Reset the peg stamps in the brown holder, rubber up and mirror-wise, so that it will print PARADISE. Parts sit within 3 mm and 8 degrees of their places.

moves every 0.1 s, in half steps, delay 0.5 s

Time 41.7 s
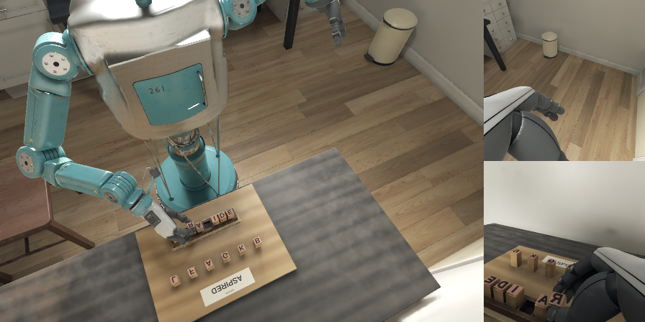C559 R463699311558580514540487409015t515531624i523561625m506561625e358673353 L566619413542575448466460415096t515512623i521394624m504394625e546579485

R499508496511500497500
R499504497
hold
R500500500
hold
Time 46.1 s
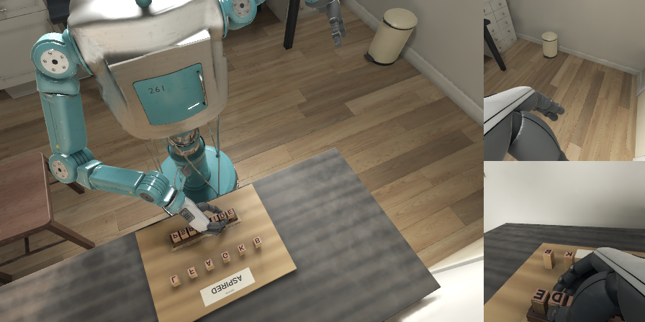C559 R485703320563572529539503408015t516533624i524563625m507563625e377679352 L566619413542575448466460415096t515512623i521394624m504394625e546579485

R481474494491500503500
R468488490484500503500
R457498489480500504500
R459504489482500505500
R469504491487500502500
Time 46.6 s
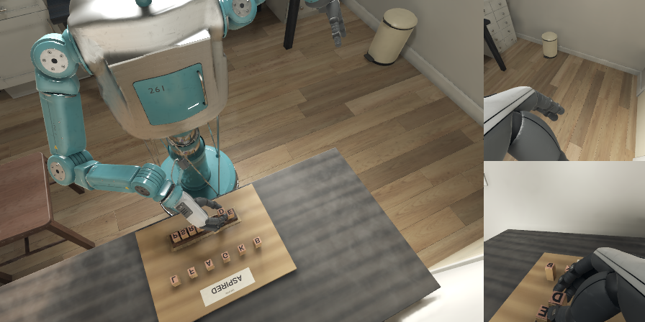C559 R485692320563572529539503408015t516533624i523562625m506562625e378677349 L566619413542575448466460415096t515512623i521394624m504394625e546579485

R485502495493500502500
hold
hold
R498510499494498494500
R497520501489494488500
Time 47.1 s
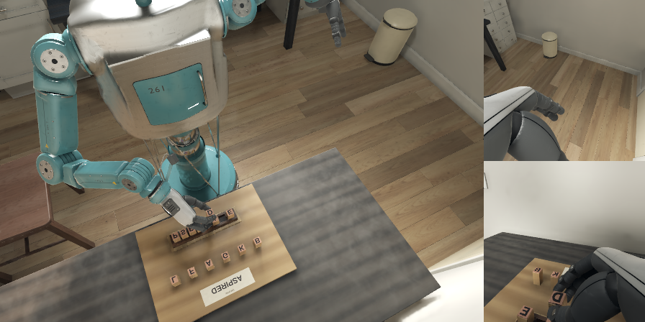C559 R477689317561577519539492408015t516533624i523562625m506562625e370676349 L566619413542575448466460415096t515512623i521394624m504394625e546579485

R497530501
R498534499497498497500e491504510
R500530500e494502506
R498524499
R500516500
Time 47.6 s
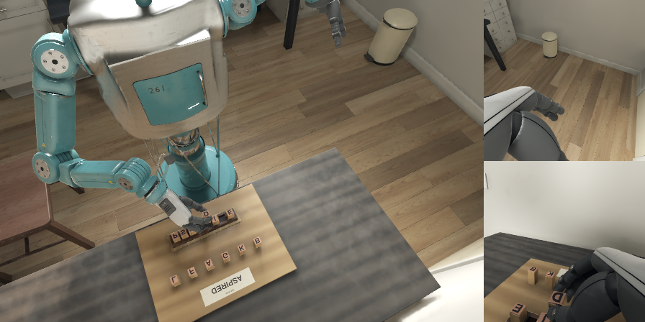C559 R475690316561578515539487409015t516533624i523562625m506562625e368676350 L567619413542575448466460415096t515512623i521394624m504394625e546579485

R500510500
R500506500
R500504500
R501502503
R503502505
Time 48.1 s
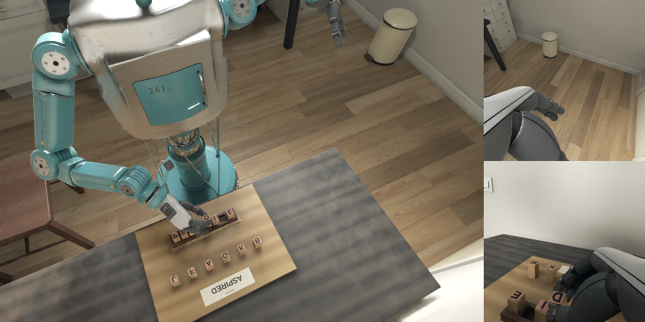C559 R475697316564576514540482410015t516533624i523562625m506562625e365677353 L566619413542575448466460415096t515512623i521394624m504394625e546579485

R501508503505500497500
R499512497512500495500t500518494i499490497m500492497
R497516491518500495500
R497518489522500496500
R499514491518500497500
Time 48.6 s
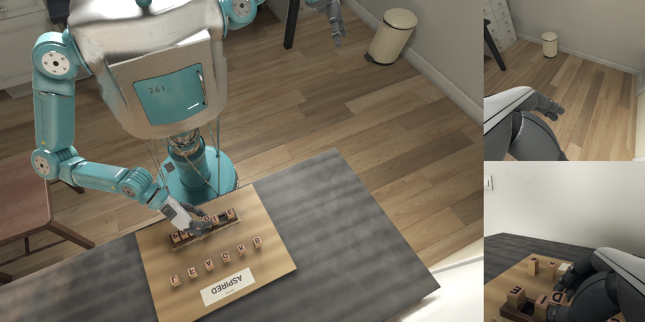C559 R475699316564576514540482410015t516533624i523562625m506562625e365677354 L566619413542575448466460415096t515512623i521394624m504394625e546579485

R498508493511500497500
R499504497
hold
hold
hold
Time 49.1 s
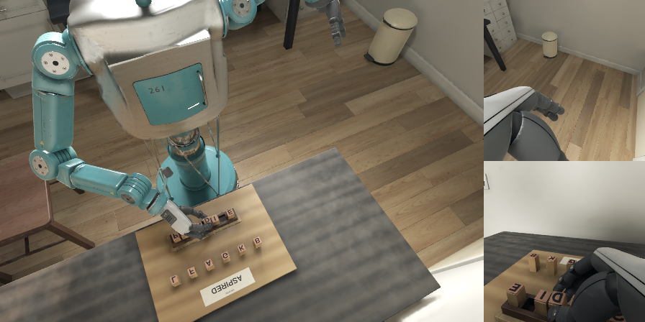C559 R474702316566572523540492409015t515533624i524562625m506563625e364676353 L566619413542575448466460415096t515512623i521394624m504394625e546579485

R500500500502502501500t501509498i499495499m500496499
Rt501500500i500499500m500499500
Rt500499500i500501500m500501500
Rt500499500i500502500m500502500
Rt500499500i500503500m500503500
R500496500t500498500i500503500m500503500
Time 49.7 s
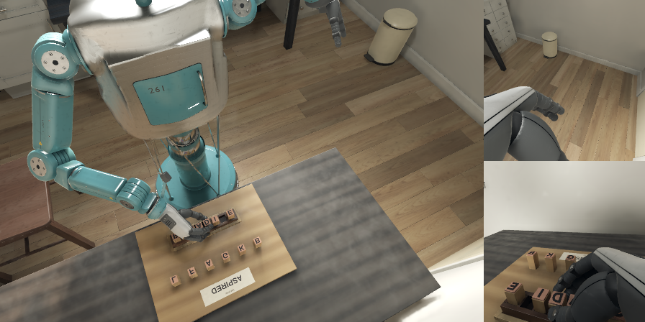C559 R474703315567570526540496408015t515533624i524562625m506563625e364675352 L566619413542575448466460415096t515512623i521394624m504394625e546579485

R500490500t500493500i500506500m500506500
R498484499m500504500
R491476495501500503500
R480470490
R466472481503502505500
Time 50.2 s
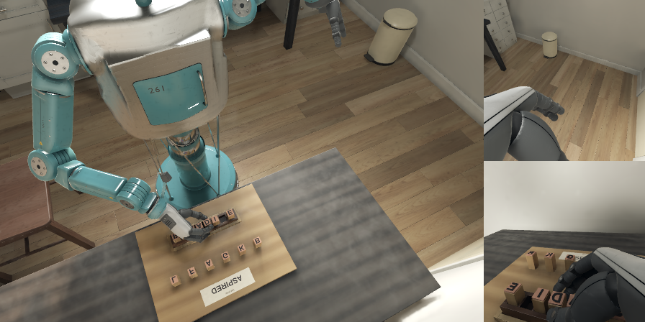C559 R474703315567570526539497408019t515530625i524565626m506565626e364675352 L566619413542575448466460415096t515512623i521394624m504394625e546579485

R453480475502502507500
R448494473504502508500
R449510474505500506500
R458522479503500505500
R469528484501502504500
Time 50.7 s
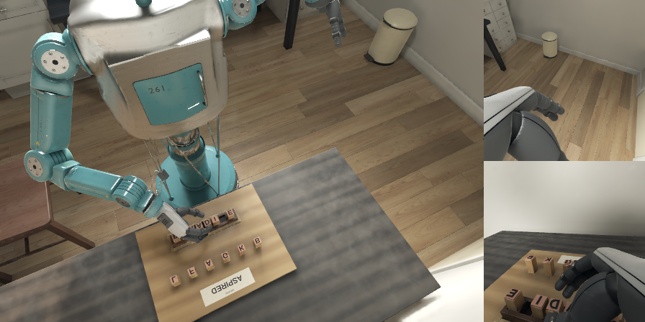C559 R472699314566570526539498408031t515524625i524570626m506570626e363673350 L566619413542575448466460415096t515512623i521394624m504394625e546579485

R483526493
R494518498
R500510500
hold
hold
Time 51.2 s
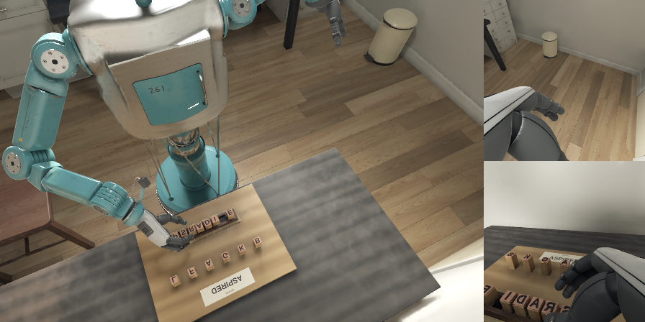C559 R460698308562573528538502408032t515523625i524570626m506570626e354667347 L566619413542575448466460415096t515512623i521394624m504394625e546579485

hold
R502502501500498500500t500507500i500494500m500494500
R502506501
Ri500493500m500494500
Rt500505500i500493500m500494500
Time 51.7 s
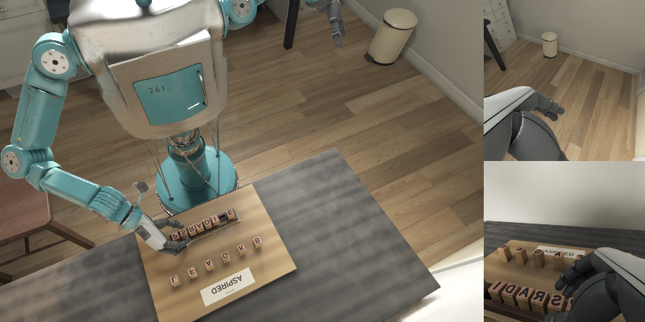C559 R458703307562574527537503407032t515523625i524570626m506570626e353667348 L566619413542575448466460415096t515512623i521394624m504394625e546579485

Rt500505500i500494500m500494500
Rt500501499i500497499m500498499
Rt501508497i499496498m500497498
Rt502516495i499494498m499494497
R500492500t502521493i498492497m499492496
R500484500t502519494
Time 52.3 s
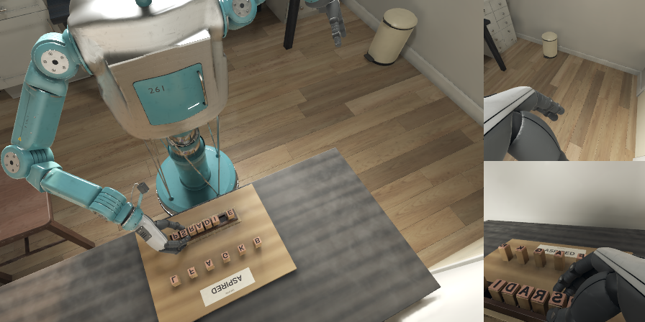C559 R458703307562574528538503408018t515530625i524563626m507563626e353667348 L566619413542575448466460415096t515512623i521394624m504394625e546579485

R500470500i498490497m500491496
R500460500
R500452500e493480483
R500452500
R507460504
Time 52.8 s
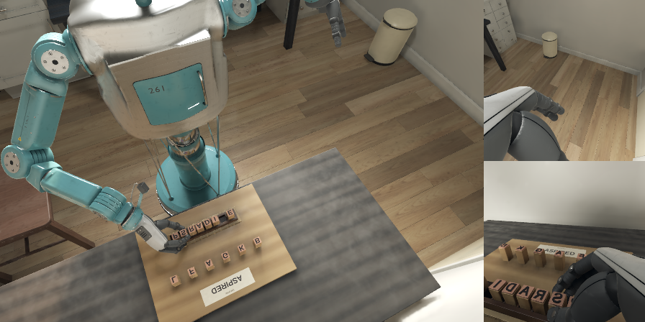C559 R458703307562574528538503408015t515531624i524561626m506562625e353667348 L566619413542575448466460415096t515512623i521394624m504394625e546579485

R518470510498500499500
R538486520493500502500
R558494529491500503500
R575498536489500503500
R582498540487500502500
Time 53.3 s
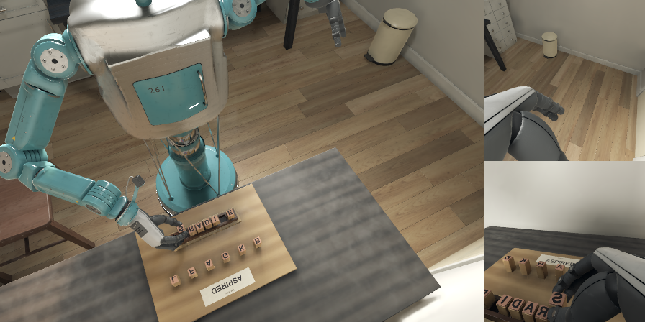C559 R458693307561574528538503408015t515531624i524561626m507561625e352663345 L566619413542575448466460415096t515512623i521394624m504394625e546579485

R581502542485500502500
R572502537487500502500
R554504529491500503500
R534504519493500502500
R516504509
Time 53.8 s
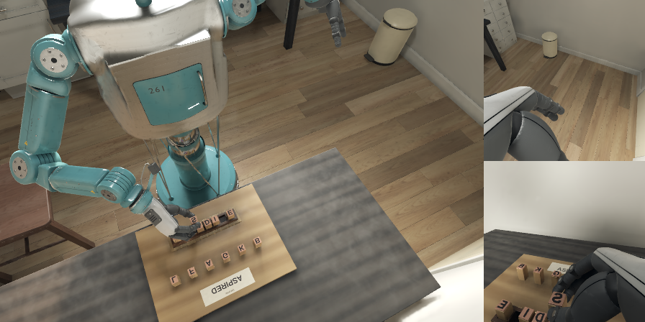C559 R469689312560576523538498407015t515531624i524561626m507561625e362669344 L566619413542575448466460415096t515512623i521394624m504394625e546579485

hold
R500500500
hold
R500500500
R500508500497500495500
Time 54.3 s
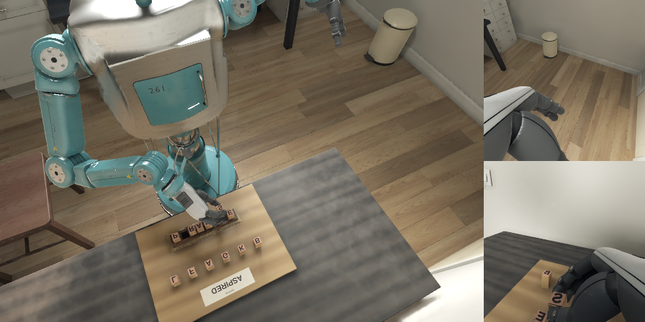C559 R486689321558580515538490408015t515531624i524561626m507561625e379676347 L567619413542575448466460415096t515512623i521394624m504394625e546579485

R500518500494498492500
R497530501e484506512
R498532499e489504507
R498530499e495504509
R500524500e497504510
R500516500e498504506
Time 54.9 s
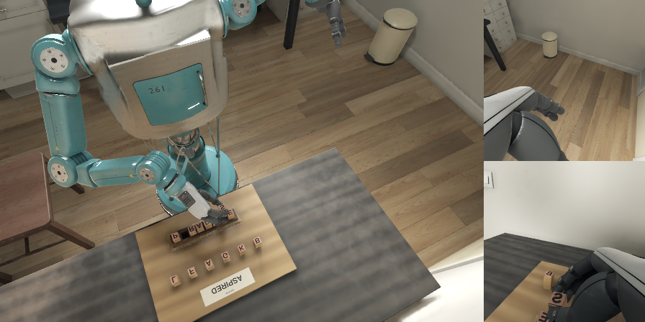C559 R486691321560579514538487408015t515531624i524561626m507561625e379677348 L566619413542575448466460415096t515512623i521394624m504394625e546579485

R500510500e499504504
R500506500e499502502
hold
R501502504
R503504505
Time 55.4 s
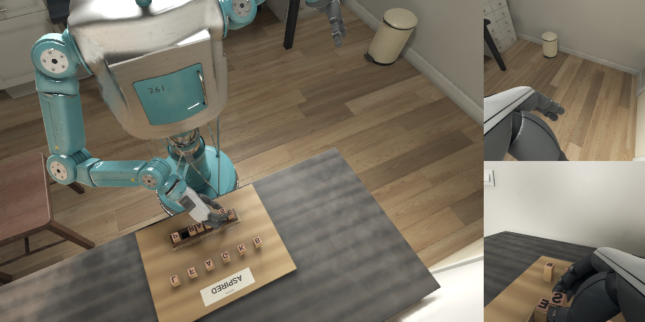C559 R486698321561578513538485409015t515531624i524561626m507561625e376678351 L566619413542575448466460415096t515512623i521394624m504394625e546578485

R501508503505500497500
R497512495511500497500
R497516491518500495500
R497518489520500496500
R499514491518500497500
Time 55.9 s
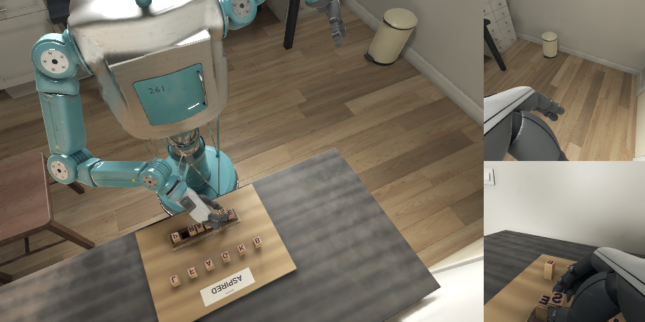C559 R486699321561578513538486409015t515531624i524561626m507561625e376679351 L566619413542575448466460415096t515512623i521394624m504394625e546579485

R498510493511500497500
hold
R500502500502500501500
R500500500
hold
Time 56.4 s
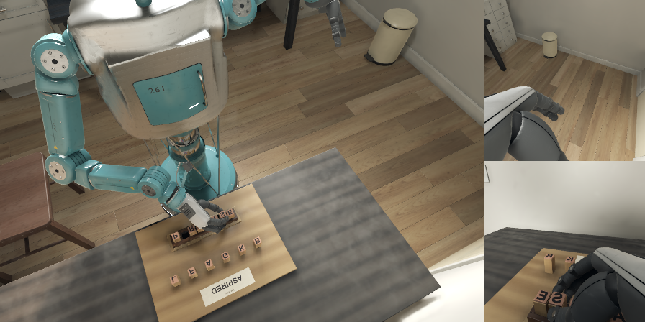C559 R486703320564574523538496408015t515531624i524561626m507561625e376678351 L566619413542575448466460415096t515512623i521394624m504394625e546579485

Rt501514496i499493498m499494498
R500500500500502500500t500505499i500498499m500498499
R500500500502502501500t500499500i500501500m500501500
Rt500499500i500501500m500501500
Rt500498500i500502500m500502500
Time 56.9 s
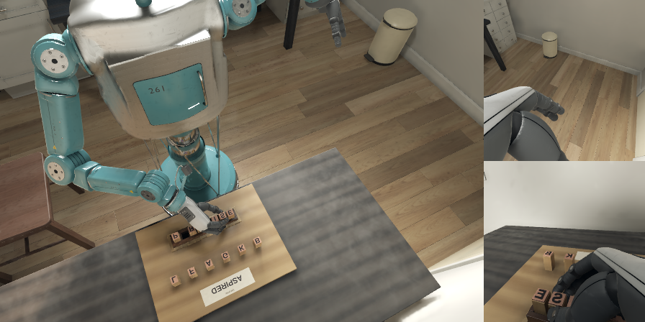C559 R486703320564572526538500408015t515531624i524561626m507561625e375677350 L566619413542575448466460415096t515512623i521394624m504394625e546579485

R500498500t500498500i500502500m500502500
R500496500t500495500i500507500m500505500
R500490500t501490500i500511500m500510500
R500482500t501488500i500513500m500513500
R500472500
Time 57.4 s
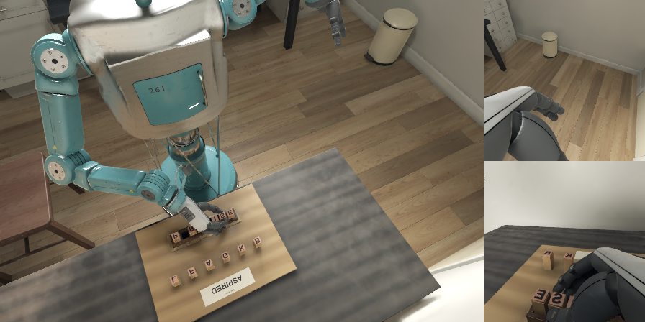C559 R486703320564572526537501407018t514529624i524562626m507563625e376678350 L566619413542575448466460415096t515512623i521394624m504394625e546579485

R501466498
R497466491
R493470477
R487480454499500502500
R480492435501500504500
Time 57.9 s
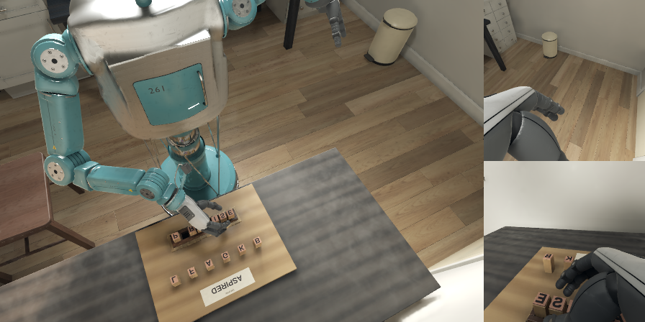C559 R486701320564572526537501407042t515519625i524575626m507575626e376677349 L566619413542575448466460415096t515512623i521394624m504394625e546579485

R475500419501498504500e490460459
R473502412501498504500
R472508414501500504500
R478516424501500504500
R482516442
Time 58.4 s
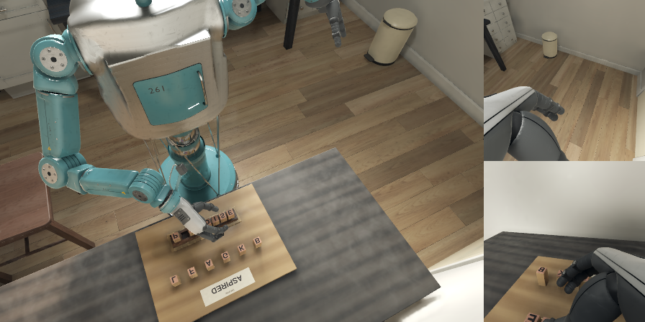C559 R484693313563573526537501407047t515516624i524578626m507578626e375674345 L566619414542575448466460415096t515512623i521394624m504394625e546579485

R488512463499500502500
R495508482
hold
R500500500
hold
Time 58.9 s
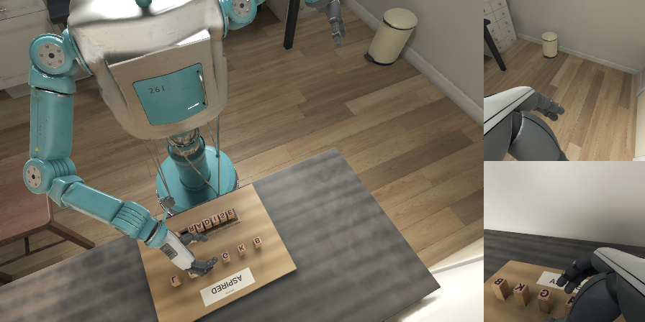C559 R477696292560575528538503408047t515516624i524578626m507578626e374665336 L566619413542575448466460415096t515512623i521394624m504394625e546579485

R501500498t500505500i500496500m500497500
R502506492t500507500i500494500m500495500
R506514487i500494500m500495500
R506524487t500505500i500494500m500495500
R505532489t500504500i500493500m500495500
R504530495t500504500i500493500m500494500
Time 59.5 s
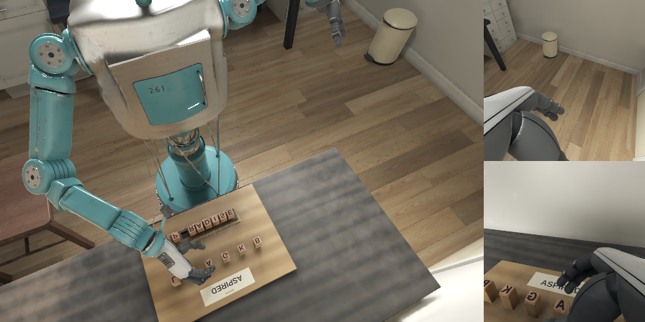C559 R476697288560575527538503408047t515516624i524578626m507578626e375664335 L566619413542575448466460415096t515512623i521394624m504394625e546579485

R501522498t500504500i500493500m500494500
R500512500t500504500i500493500m500494500
Rt500505500i500493500m500494500
Rt500505500i500493500m500494500
Rt499500500i500498500m500494500
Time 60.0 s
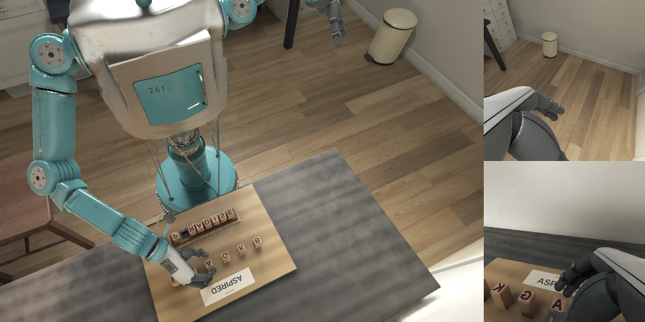C559 R478703286560575527538503408030t516524625i524568626m507570626e378664335 L566619413542575448466460415096t515512623i521394624m504394625e546579485

Rt500502500i499496499m500499500
Rt500510497i499494497m499497498
Rt501518495i498491497m499495497
Rt502522493i498490496m499492496
R500492500
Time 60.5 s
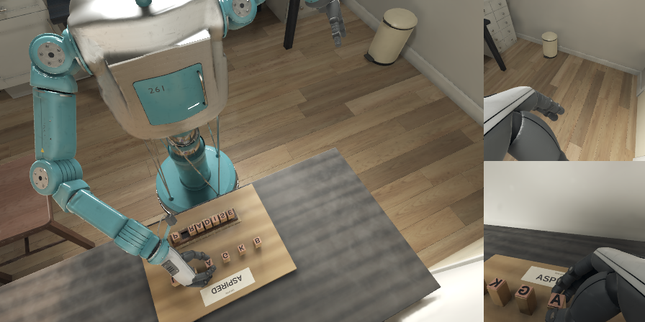C559 R478705285560575527538503408017t515528625i524559627m507562626e379665335 L566619413542575448466460415096t515512623i521394624m504394625e546578485

R500482500i498488496
R500468500
R498456499
R497448501
R493448508499498502500
